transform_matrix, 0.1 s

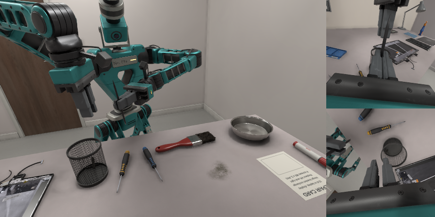R 427 -358 201, -6 10 -99, 61 -78 -11, 14. L 409 -255 179, 21 -97 -9, -98 -21 0, 5. Camera 846 -504 369, -64 65 -41, 73 68 -7
right matrix: 0.790 0.610 -0.060 0.427 0.613 -0.784 0.096 -0.358 0.011 -0.112 -0.994 0.201; gripper: 0.014
left matrix: 0.019 -0.977 0.213 0.409 -0.086 -0.214 -0.973 -0.255 0.996 0.000 -0.088 0.179; gripper: 0.005

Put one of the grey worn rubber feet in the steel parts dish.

right matrix: 0.872 0.485 -0.068 0.429 0.489 -0.868 0.088 -0.366 -0.016 -0.110 -0.994 0.195
left matrix: 0.020 -0.977 0.214 0.408 -0.084 -0.215 -0.973 -0.254 0.996 0.002 -0.087 0.179
